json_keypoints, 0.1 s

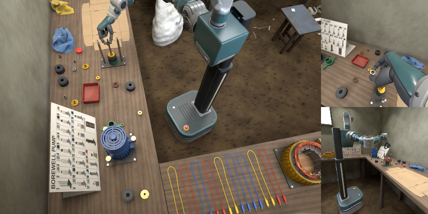R 511 -334 1066, 13 49 -86, 96 -27 -1, 5, tips 16 33 124, 16 61 125, 7 45 65, -10 42 58, -22 41 53. Base. Camera 678 564 2036, -22 -37 -90, -88 47 3
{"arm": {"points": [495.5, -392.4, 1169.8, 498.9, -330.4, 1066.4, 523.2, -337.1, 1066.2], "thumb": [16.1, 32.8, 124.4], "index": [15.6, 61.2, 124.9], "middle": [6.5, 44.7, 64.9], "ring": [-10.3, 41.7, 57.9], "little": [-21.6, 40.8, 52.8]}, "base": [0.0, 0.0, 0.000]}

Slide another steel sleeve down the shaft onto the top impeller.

{"arm": {"points": [487.3, -440.2, 1176.1, 493.0, -378.9, 1072.5, 512.3, -384.2, 1072.4], "thumb": [16.7, 38.3, 122.7], "index": [16.5, 55.6, 123.2], "ring": [-10.5, 41.9, 57.7], "little": [-21.3, 40.7, 52.8]}}
